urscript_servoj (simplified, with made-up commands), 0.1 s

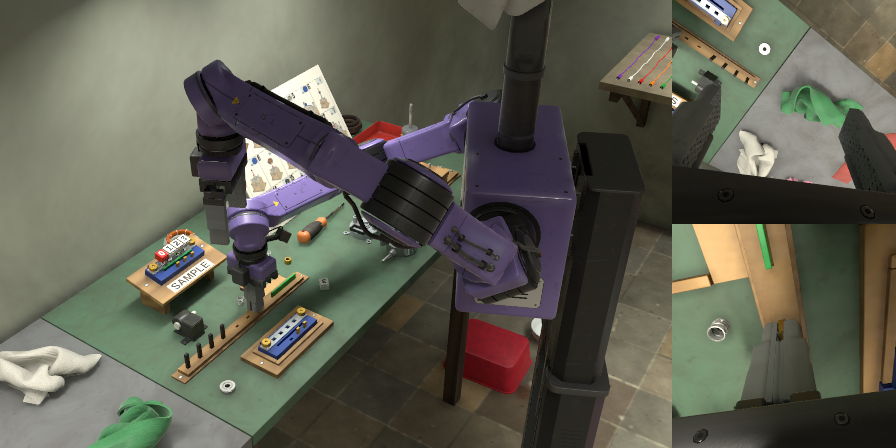R joints 59 13 110 74 21 113 134, 536 -26 851, 0 0 -100, -90 44 0, 3. L joints 151 38 48 89 -8 -117 74, 489 235 1239, 0 0 -100, 0 100 0, 94. Torso joints 783. Base. Camera 159 1236 1916, 13 -82 -55, -99 -15 -1
right: servoj([1.0361, 0.2314, 1.9220, 1.2942, 0.3685, 1.9758, 2.3335])
right: rq_move(247)
left: servoj([2.6319, 0.6688, 0.8367, 1.5566, -0.1346, -2.0337, 1.2939])
left: rq_move(0)
set_torso([0.783])
set_base([0.000, 0.000, 0.0000])

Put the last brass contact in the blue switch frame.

right: servoj([1.0463, 0.2348, 1.9217, 1.3029, 0.3714, 1.9888, 2.3320])
right: rq_move(255)
set_base([0.000, 0.000, -0.0002])
